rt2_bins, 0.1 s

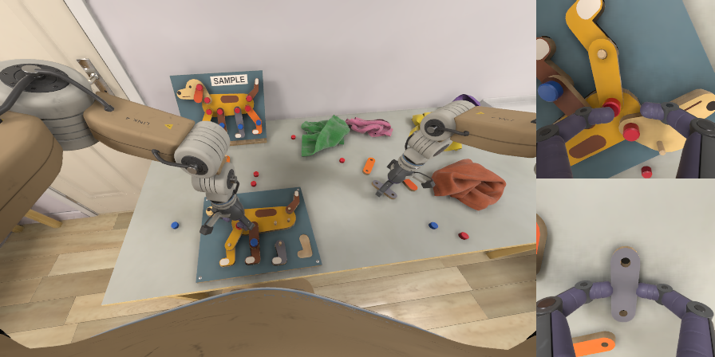R 451 -423 -2, 0 0 -100, -62 79 0, 23, tips 0 -21 129, 0 18 130. L 307 100 36, 0 -2 -100, 45 89 -2, 27, tips 0 24 131, 0 -20 124. Base. Head 0 53. Camera 95 -3 554, 60 0 -80, 0 -100 0

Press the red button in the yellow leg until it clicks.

0 128 129 131 128 128 128 239 128 128 128 128 128 128 128 129 131 128 128 128 178 128 128 128 128 127 129 128 128 128 128 128
